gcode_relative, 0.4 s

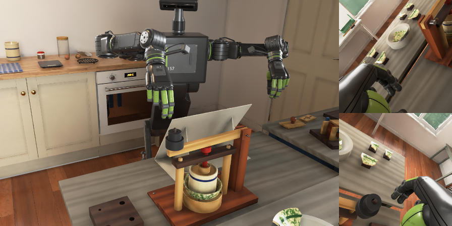R 680 -179 1152, 1 1 -100, 100 5 1, 57, tips 15 11 124, 24 82 125, 6 83 125, -10 40 66, -21 39 60. L 410 336 1099, 0 -1 -100, -99 13 0, 32, tips 15 -24 124, 24 -70 125, 7 -71 125, -10 -40 66, -21 -39 59. Base. Camera 1516 -327 1483, -91 18 -37, 18 98 3

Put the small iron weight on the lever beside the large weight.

T1 G91 G1 X-27.9 Y-33.5 Z42.8 A0.1 B0.2 C-0.1 S56.6
T2 G91 G1 X-0.3 Y-0.4 Z0.2 A0.0 B0.0 C0.0 S32.3
